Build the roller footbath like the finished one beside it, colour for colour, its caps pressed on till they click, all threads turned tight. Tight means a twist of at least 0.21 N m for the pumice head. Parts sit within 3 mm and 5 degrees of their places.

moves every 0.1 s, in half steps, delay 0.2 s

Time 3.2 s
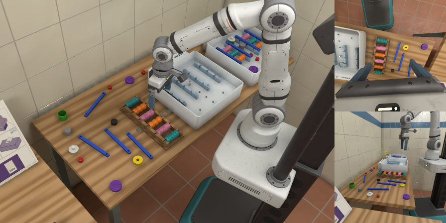C549 R507737476500600500448500414110e585630462

hold
B500500503
B501500509
B502500520
B502500533
R499500498 B503500546
B504501557
R499500498 B505501569
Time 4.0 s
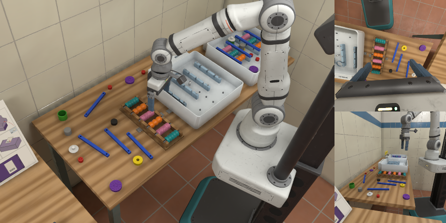C549 R506737472500600500452500412110e584630461

B506502580
R501500497 B506502589
B507503597
B507504604
B508505608
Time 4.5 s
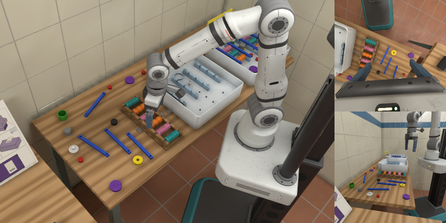C549 R502738451500600500469500405110e581630456

R499500498500498500500 B508506608
B507506608
B508509609
B510512602
B508510596
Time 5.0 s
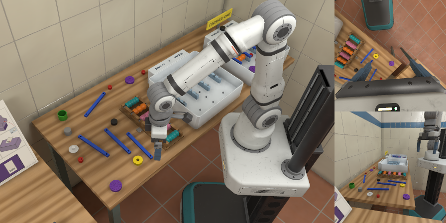C549 R506737417499600500501500400110e579630447

B506509593
B510514583
R492506488 B508514570
B504509560
B504512557
